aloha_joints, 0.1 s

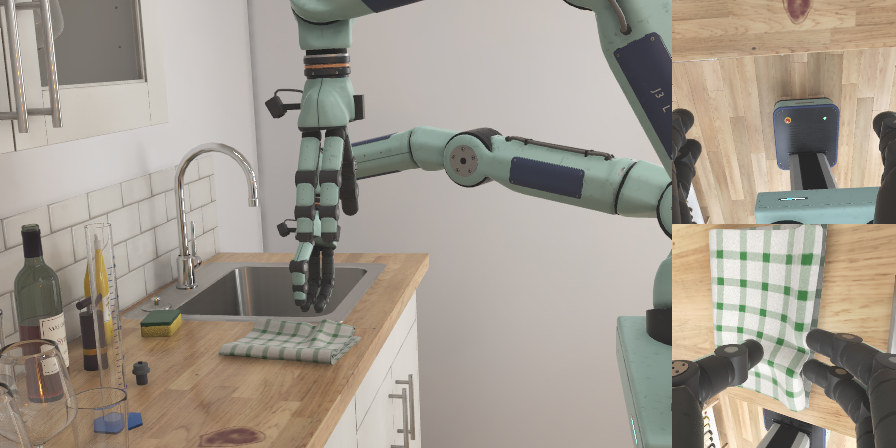R joints 16 66 -21 28 -5 106 38, 765 -395 986, 6 47 -88, -13 -87 -47, 36, tips 0 -30 177, 15 29 178, -15 28 178. L joints -28 23 -9 83 -46 98 83, 565 137 1253, 0 0 -100, 0 -100 0, 152, tips 0 92 177, 15 -91 178, -15 -91 178. Torso joints 576. Camera 280 1254 1451, 24 -95 -18, -97 -24 -5
[-0.488, 0.404, -0.154, 1.442, -0.794, 1.713, 1.446, 1.00, 0.000, 0.092, 0.177, 0.015, -0.091, 0.178, -0.015, -0.091, 0.178, 0.281, 1.155, -0.374, 0.495, -0.094, 1.845, 0.656, 0.24, 0.000, -0.030, 0.177, 0.015, 0.029, 0.178, -0.015, 0.028, 0.178, 0.576]

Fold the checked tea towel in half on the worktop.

[-0.488, 0.404, -0.155, 1.441, -0.795, 1.713, 1.446, 1.00, 0.000, 0.092, 0.177, 0.015, -0.091, 0.178, -0.015, -0.091, 0.178, 0.269, 1.163, -0.382, 0.476, -0.100, 1.835, 0.673, 0.23, 0.000, -0.030, 0.177, 0.015, 0.029, 0.178, -0.015, 0.029, 0.178, 0.576]
